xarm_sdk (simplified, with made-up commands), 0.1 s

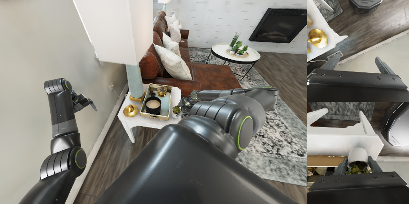R 272 -534 696, 35 30 -89, -65 76 0, 63. L 597 -47 871, 0 0 -100, 0 100 0, 110. Camera 105 -63 1354, 43 -49 -76, -75 -66 0
right.set_servo_cartesian([271.9, -534.0, 695.5, -179.9, 27.6, -139.8])
right.set_gripper_position(483)
left.set_servo_cartesian([597.1, -47.4, 871.5, 179.9, -0.1, -180.0])
left.set_gripper_position(850)

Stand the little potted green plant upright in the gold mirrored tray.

right.set_servo_cartesian([288.2, -547.8, 730.3, -179.9, 27.7, -139.8])
right.set_gripper_position(464)
left.set_servo_cartesian([597.2, -47.2, 871.5, 180.0, -0.1, -180.0])
